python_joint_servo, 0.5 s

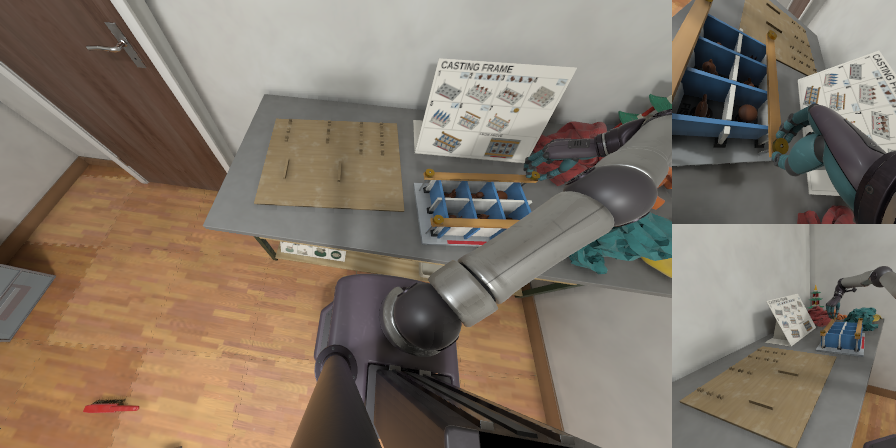R joints 50 66 6 30 27 100 -114, 532 -389 119, -1 0 -100, 36 93 0, 21, tips 16 28 124, 23 63 125, 6 65 125, -10 40 62, -21 40 56. Torso joints 607. Base. Camera 4 160 672, 44 6 -90, 14 -99 0
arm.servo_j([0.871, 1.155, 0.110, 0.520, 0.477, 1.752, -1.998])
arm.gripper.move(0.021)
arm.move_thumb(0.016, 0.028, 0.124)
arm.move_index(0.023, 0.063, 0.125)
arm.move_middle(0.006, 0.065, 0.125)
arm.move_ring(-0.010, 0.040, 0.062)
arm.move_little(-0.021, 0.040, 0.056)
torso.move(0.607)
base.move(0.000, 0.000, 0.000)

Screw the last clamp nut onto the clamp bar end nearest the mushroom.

arm.servo_j([0.838, 0.742, -0.036, 1.279, 0.741, 0.881, -1.413])
arm.gripper.move(0.005)
arm.move_thumb(0.015, 0.038, 0.122)
arm.move_index(0.023, 0.059, 0.124)
arm.move_middle(0.006, 0.061, 0.124)
arm.move_ring(-0.010, 0.041, 0.058)
arm.move_little(-0.021, 0.041, 0.052)
